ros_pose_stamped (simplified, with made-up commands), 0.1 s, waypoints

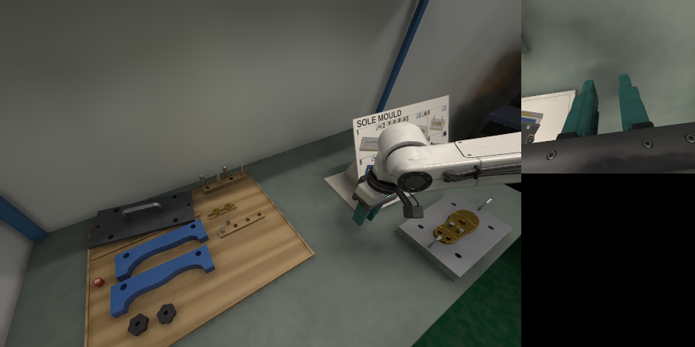R 626 -265 86, 0 -1 -100, 17 99 -1, 27. Base. Head -35 42. Camera 511 147 539, 61 -42 -67, -57 -82 0
pose: {position: {x: 0.6256, y: -0.2655, z: 0.0862}, orientation: {x: 0.085, y: 0.996, z: -0.004, w: 0.000}}
gripper: {position: 0.0267}
base: {forward: 0.0000, left: 0.0000, turn_left: 0.000}
head: {pan: -0.609, tilt: 0.735}

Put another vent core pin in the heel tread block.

pose: {position: {x: 0.6783, y: -0.1902, z: 0.0831}, orientation: {x: 0.095, y: 0.995, z: -0.001, w: 0.002}}
base: {forward: -0.0003, left: -0.0006, turn_left: 0.000}
head: {pan: -0.607, tilt: 0.735}
